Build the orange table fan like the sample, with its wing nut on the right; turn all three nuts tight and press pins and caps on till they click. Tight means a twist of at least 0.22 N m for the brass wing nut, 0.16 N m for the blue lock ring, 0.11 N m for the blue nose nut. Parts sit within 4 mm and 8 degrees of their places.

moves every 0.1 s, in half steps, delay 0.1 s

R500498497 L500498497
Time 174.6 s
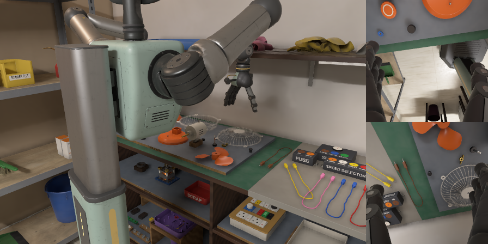C518 R564583550501600500441501580126t500425645i523574647m500574647r477574647e562492477 L451585603499600499560500420126t500576645i523426647m500426647r477426647e385489579

Li500498499r500498499
Li500490495r500490495
Li500486493r500486493
R499498496 Li500480489r500480489
Li500484491r500484491
Li500487491r500487491
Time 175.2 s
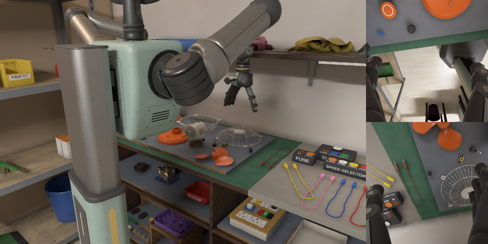C518 R564583550501600500441501580126t500425645i523574647m500574647r477574647e562492477 L451585603499600499560500420126t500576645i523410638m500426647r477410638e385489579

Li500491492r500491492
hold
Li500496496r500496496
L496510498500498500500t500496500m500504500
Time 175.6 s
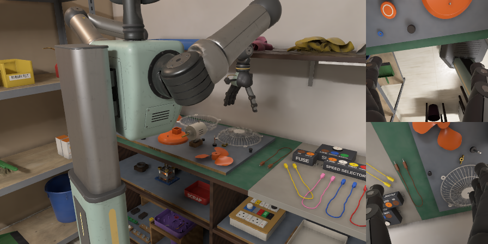C518 R564583550501600500441501580126t500425645i523574647m500574647r477574647e562492477 L451585603499600499560500420126t500576645i523399630m500426647r477399630e385489579

L493530504500496500500t500493500m500508500
L488556514500492500500t500490500m500510500
L484582520501488499500t500489500m500511500
L479598525503484500500t500490500m500511500
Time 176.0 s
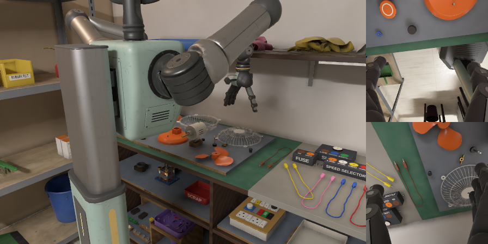C518 R564583550501600500441501581126t500425645i523574647m500574647r477574647e562492477 L449594605499600499563500422115t500568645i523398629m500435647r477398629e385495583

L478602523501484501500t500492500m500511500
L479600522500484500500t500494500m500511500
L481600523501484499500t500494500m500511500
L482586519503486500500t500494499m500511500
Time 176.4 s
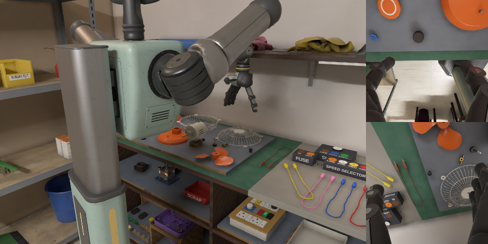C518 R564583550501600500441501580126t500425645i523574647m500574647r477574647e562492477 L445617611499600499572500431093t500559646i523398629m500448647r477398629e386508590

L485562513503490500500t500493499m500511500
L491534508t500492499m500512500
Lt500491500m500512500
L500498497t500491500m500512500
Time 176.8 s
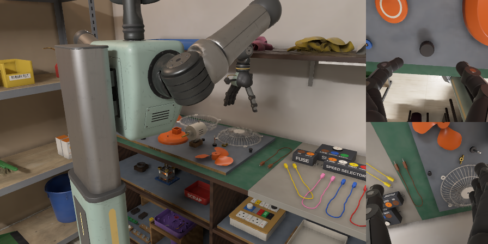C518 R564583550501600500441501580126t500425645i523574647m500574647r477574647e562492477 L442628614499600500576500435076t500552645i523398629m500459647r477398629e386513592

Lt500491500m500505500
Lt500491500m500505500
Lt500491500
Lt500490500
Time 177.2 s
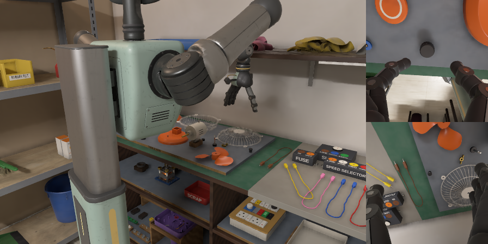C518 R564583550501600500441501581126t500425645i523574647m500574647r477574647e562492477 L442629614499600500576500435057t500543645i523398629m500468647r477398629e386513592

L499494496t500493500
Lt500489498i500501501m500519495r500501501
Lt500499500i500499500m500501500r500499500
Lt500497500m500498500
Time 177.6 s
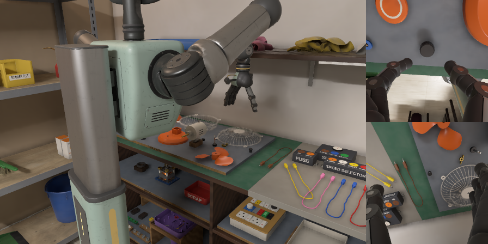C518 R564583550501600500441501580126t500425645i523574647m500574647r477574647e562492477 L442628614500600500576500435044t500534645i523398629m500473646r477398629e386513591

hold
Lt500498500
hold
hold
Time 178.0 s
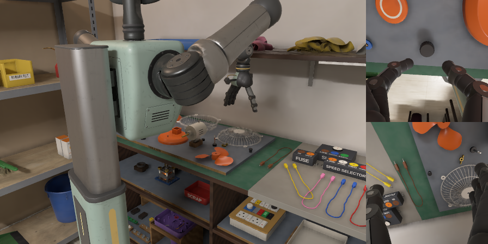C518 R564583550501600500441501581126t500425645i523574647m500574647r477574647e562492477 L442628614500600500576500435042t500531645i523397629m500472646r477397629e386513591

hold
L499510496
L500524497
L499540499499498501500
L499548499
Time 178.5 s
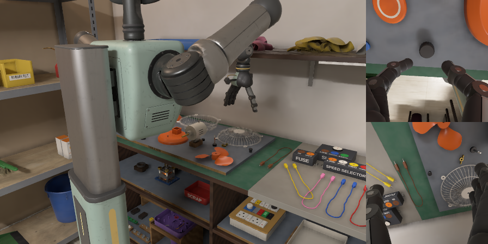C518 R564583550501600500441501581126t500425645i523574647m500574647r477574647e562492477 L442632614499600500576500435042t500531645i523397629m500472646r477397629e387518593

L500542497
L500530497
L499516496
L499508499
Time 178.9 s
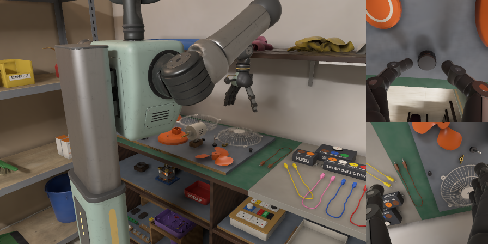C518 R564583550501600500441501580126t500425645i523574647m500574647r477574647e562492477 L442641614499600499576500436042t500531645i523397629m500471646r477397629e387525594

hold
L500500497
hold
Lt500497500m500503500
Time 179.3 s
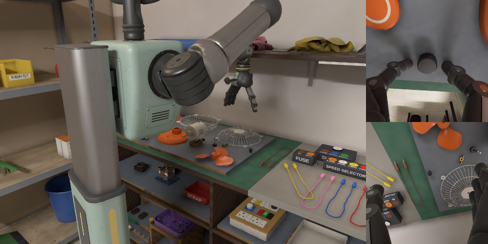C518 R564583550501600500441501581126t500425645i523574647m500574647r477574647e562492477 L442641614499600499576500436042t500531645i523397629m500471646r477397629e387525594

Lt500493500m500507500
Lt500490500m500510500
Lt500488500m500511500
Lt500496499i500501501m500506498r500501501
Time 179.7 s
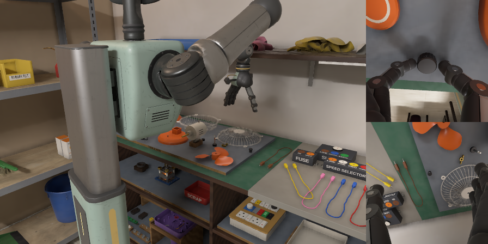C518 R564583550501600500441501581126t500425645i523574647m500574647r477574647e562492477 L442641614499600499576500436027t500524645i523397629m500479647r477397629e387525594

Lt500488496i500503503m500518493r500503503
Lt500481492i500506505m500530485r500506505
Lt500478491i500508506m500532484r500508506
Lt500483494i500507505m500525490r500507505
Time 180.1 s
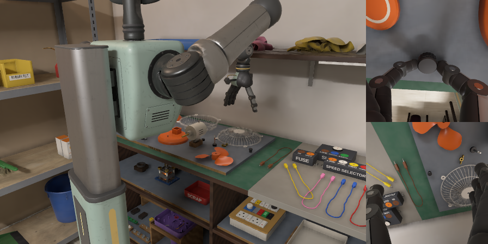C518 R564583550501600500441501581126t500425645i523574647m500574647r477574647e562492477 L442641614499600499576500436023t500522644i523402633m500482645r477402633e387525594

Lt500490497i500506505m500515495r500506505
Li500507504m500514496r500507504
Li500507504r500507504
Li500507504m500515495r500507504
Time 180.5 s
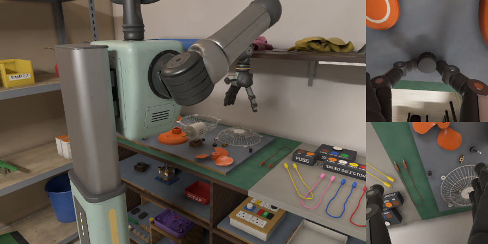C518 R564583550501600500441501580126t500425645i523574647m500574647r477574647e562492477 L442641614499600499576500436024t500522644i523409639m500480646r477409639e387525594

L499490499i500507504r500507504
L499480499i500507504r500507504
L502460496i500507504r500507504
L504440496
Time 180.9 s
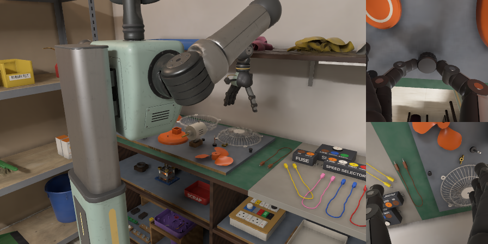C518 R564583550501600500441501581126t500425645i523574647m500574647r477574647e562492477 L442637614499600499576500435024t500522644i523418643m500480646r477418643e387522594

L517424495i500504502r500504502
L534414493
L543426491e508508506
L549454488497498500500t500488496m500519493e515532516
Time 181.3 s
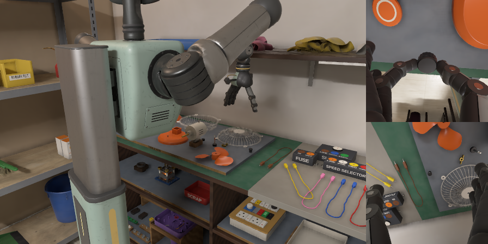C518 R564583550501600500441501581126t500425645i523574647m500574647r477574647e562492477 L448623613499600500576501435024t500522644i523422645m500480646r477422645e387516592

L546474485t500487496i500501500m500521492r500501500e518540519
L536490486t500490497m500517494e525526518
L530502486m500515494e532494517
L529510487e543466518
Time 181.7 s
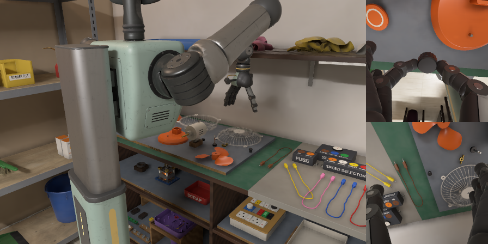C518 R564583550501600500441501580126t500425645i523574647m500574647r477574647e562492477 L458619611499600498577500436024t500522645i523423645m500481646r477423645e392521597

L532512487501500499500e550452516
L530512486t500488496m500518493e553452514
L540518482t500486495m500522491e569448516
L560530477499498499500m500521491e599456523
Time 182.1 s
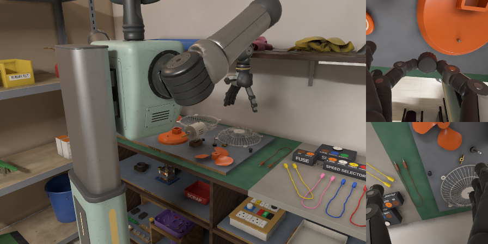C518 R564583550501600500441501581126t500425645i523574647m500574647r477574647e562492477 L465623608499600499577500436024t500522644i523423645m500481646r477423645e404510600

L569536472t500489497m500517494e604480524
L558530474t500487495m500520492
L533518483t500484494m500523490
L512506492t500485495m500522491
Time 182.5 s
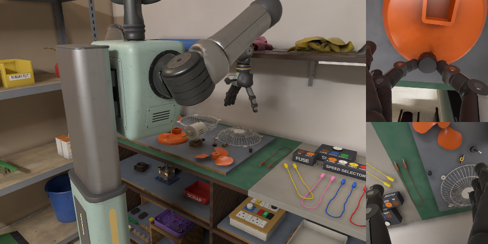C518 R565583550501600500441501581126t500425645i523574647m500574647r477574647e562492477 L477630603499600498577500437023t500522644i523423645m500481646r477423645e422507603

Lt500491497i500501500m500515495r500501500
L499496499
Li500499500r500499500
L501502499i500499500r500499500
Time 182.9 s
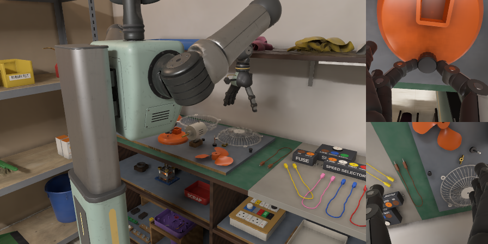C518 R564583550501600500441501580126t500425645i523574647m500574647r477574647e562492477 L477630603499600498577499437024t500522644i523424645m500481646r477424645e422507604

L500512497
L500518497499500501500
L500516497
L500510497
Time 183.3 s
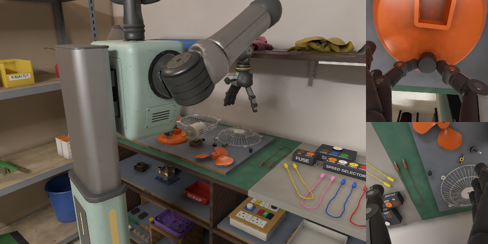C518 R564583550501600500441501581126t500425645i523574647m500574647r477574647e562492477 L478633603498600497577499437024t500522644i523423645m500481646r477423645e425509604

L500506497
L499506496t500488496m500519493
Lt500486495m500522491
Lt500484494m500525489
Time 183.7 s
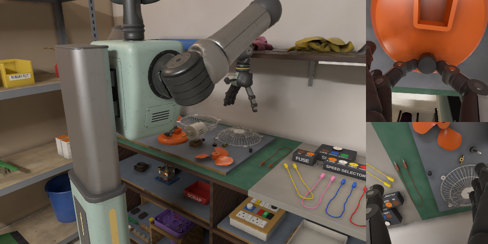C518 R564583550501600500441501580126t500425645i523574647m500574647r477574647e562492477 L478634603499600497577499437023t500522644i523423645m500481646r477423645e425509604

Lt500482493m500528487
Lt500480492m500531485
L500502497t500479491m500532484
L500500497
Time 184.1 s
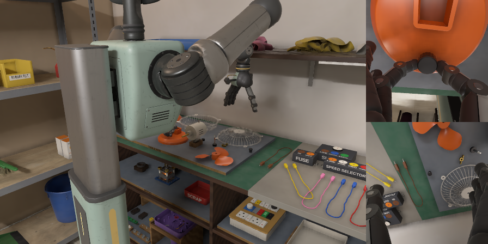C518 R564583550501600500441501581126t500425645i523574647m500574647r477574647e562492477 L478634603498600497577499437022t500521644i523423645m500482645r477423645e425509604

L500494497
L500488497
L500484497t500481492m500529486
L497486497t500487496i500501501m500521492r500501501
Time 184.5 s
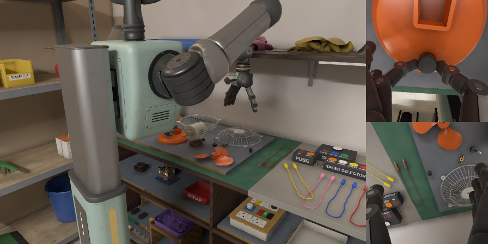C518 R564583550501600500441501581126t500425645i523574647m500574647r477574647e562492477 L478633603499600497577499437022t500521644i523423645m500482645r477423645e424508604

L497490497t500492498m500514496
Li500501500m500514495r500501500
hold
L500498497i500499499r500499499
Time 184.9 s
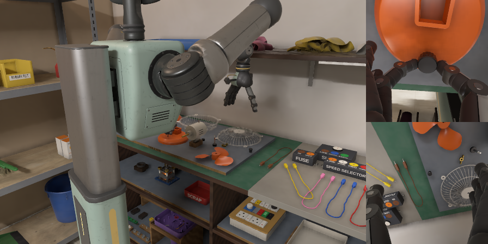C518 R564583550501600500441501581126t500425645i523574647m500574647r477574647e562492477 L478631603499600497577499437024t500522644i523424646m500481646r477424646e423508604

hold
L500500497
L499508496501500501500
L499514496
L499512496
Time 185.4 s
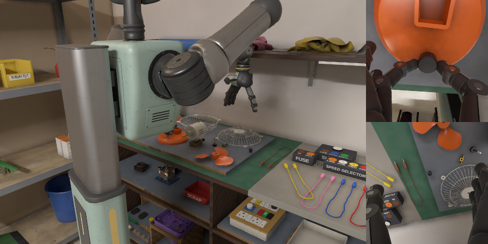C518 R564583550501600500441501580126t500425645i523574647m500574647r477574647e562492477 L478632603498600497577500437024t500522645i523423645m500481646r477423645e424508604

L499508499
L499506499t500489496m500516494
L500506497t500487495m500519493
L500506497t500484494m500522491
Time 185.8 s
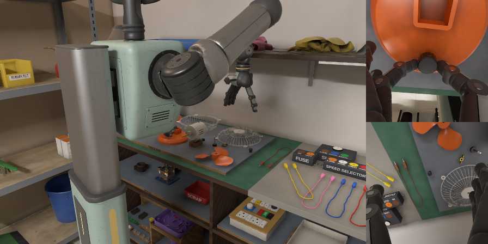C518 R564583550501600500441501580126t500425645i523574647m500574647r477574647e562492477 L477634602498600498577500437023t500522644i523423645m500481645r477423645e426508604

Lt500483493m500526489
Lt500481493m500529487
Lt500486495i500501500m500522491r500501500
Lt500493498m500512496
